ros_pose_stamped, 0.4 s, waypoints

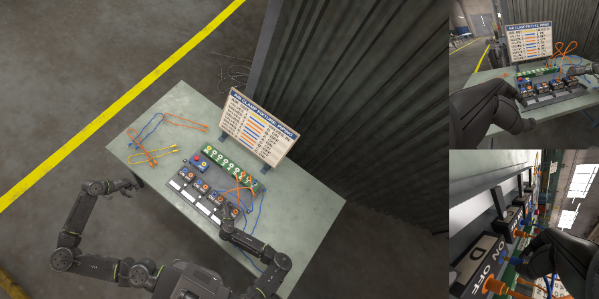R 527 -38 86, 67 -37 -64, 49 87 2, 2, tips 11 28 105, 14 49 105, 5 38 52, -9 36 46, -18 35 42. L 373 420 282, -15 -55 -82, -97 25 0, 14, tips 12 -21 104, 13 -58 105, 5 -36 62, -9 -34 55, -18 -33 50. Base. Camera 108 12 1652, 42 5 -90, 32 -94 10
right_pose: {position: {x: 0.5275, y: -0.0375, z: 0.0864}, orientation: {x: 0.234, y: 0.875, z: -0.100, w: 0.411}}
right_gripper: {position: 0.0024}
right_thumb: {thumb_x: 0.0111, thumb_y: 0.0284, thumb_z: 0.1047}
right_index: {index_x: 0.0136, index_y: 0.0486, index_z: 0.1051}
right_middle: {middle_x: 0.0050, middle_y: 0.0382, middle_z: 0.0520}
right_ring: {ring_x: -0.0087, ring_y: 0.0365, ring_z: 0.0463}
right_little: {little_x: -0.0184, little_y: 0.0351, little_z: 0.0424}
left_pose: {position: {x: 0.3734, y: 0.4201, z: 0.2820}, orientation: {x: 0.583, y: -0.755, z: 0.183, w: 0.238}}
left_gripper: {position: 0.0137}
left_thumb: {thumb_x: 0.0124, thumb_y: -0.0208, thumb_z: 0.1044}
left_index: {index_x: 0.0130, index_y: -0.0579, index_z: 0.1050}
left_middle: {middle_x: 0.0054, middle_y: -0.0364, middle_z: 0.0619}
left_ring: {ring_x: -0.0085, ring_y: -0.0339, ring_z: 0.0551}
left_little: {little_x: -0.0181, little_y: -0.0329, little_z: 0.0500}
base: {forward: 0.0000, left: 0.0000, turn_left: 0.000}

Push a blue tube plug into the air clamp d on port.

right_pose: {position: {x: 0.5293, y: -0.0359, z: 0.0822}, orientation: {x: 0.234, y: 0.875, z: -0.100, w: 0.411}}
right_gripper: {position: 0.0000}
right_thumb: {thumb_x: 0.0136, thumb_y: 0.0481, thumb_z: 0.0973}
right_index: {index_x: 0.0167, index_y: 0.0316, index_z: 0.0971}
right_middle: {middle_x: 0.0059, middle_y: 0.0381, middle_z: 0.0517}
right_ring: {ring_x: -0.0082, ring_y: 0.0361, ring_z: 0.0474}
right_little: {little_x: -0.0179, little_y: 0.0349, little_z: 0.0426}
left_pose: {position: {x: 0.3735, y: 0.4194, z: 0.2823}, orientation: {x: 0.584, y: -0.756, z: 0.179, w: 0.233}}
left_thumb: {thumb_x: 0.0122, thumb_y: -0.0207, thumb_z: 0.1041}
left_index: {index_x: 0.0128, index_y: -0.0574, index_z: 0.1047}
left_middle: {middle_x: 0.0053, middle_y: -0.0357, middle_z: 0.0612}
left_ring: {ring_x: -0.0085, ring_y: -0.0338, ring_z: 0.0545}
left_little: {little_x: -0.0179, little_y: -0.0329, little_z: 0.0501}
base: {forward: -0.0002, left: -0.0001, turn_left: 0.000}
